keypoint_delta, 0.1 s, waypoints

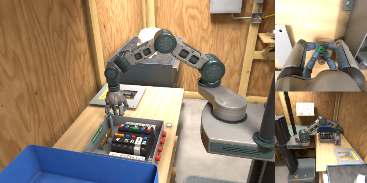R -150 684 1018, 0 100 1, -86 1 -52, 20, tips 0 -20 156, 20 0 157, 0 20 156, -20 0 156. Base. Camera 704, -3 47 88, 100 6 0

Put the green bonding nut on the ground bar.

R500450490487500492513500508t500507497i488500494m500488495r512500495 B500500500
